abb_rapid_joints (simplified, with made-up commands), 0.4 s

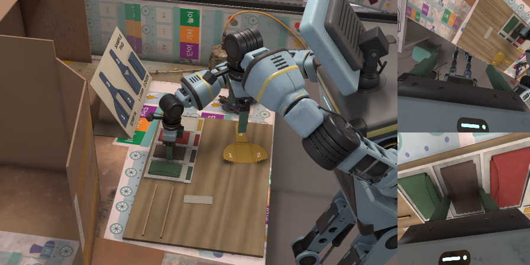R joints 79 43 -82 62 77 -71 37, 553 -387 796, 1 0 -100, -28 -96 0, 65. L joints 146 17 -93 77 -54 106 -116, 433 69 1325, 0 0 -100, 0 -100 0, 110. Torso joints 482. Base. Camera 735 1190 2251, -14 -75 -65, -99 16 3
T_ROB_R: MoveAbsJ [79.0,43.2,-82.3,62.5,77.2,-71.0,36.5], v10, fine, tool0;
T_ROB_R: g_MoveTo 65.0;
T_ROB_L: MoveAbsJ [145.7,16.8,-93.1,76.9,-54.0,106.1,-115.5], v10, fine, tool0;
T_ROB_L: g_MoveTo 110.0;
Set_torso [481.7];
Set_base [0.0,0.0,0.0];

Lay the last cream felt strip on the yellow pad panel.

T_ROB_R: MoveAbsJ [80.4,44.6,-81.8,66.9,76.8,-73.6,39.4], v60, fine, tool0;
T_ROB_R: g_MoveTo 65.1;
T_ROB_L: MoveAbsJ [145.7,16.9,-93.1,77.0,-54.0,106.1,-115.5], v10, fine, tool0;
Set_base [-0.1,0.0,0.0];
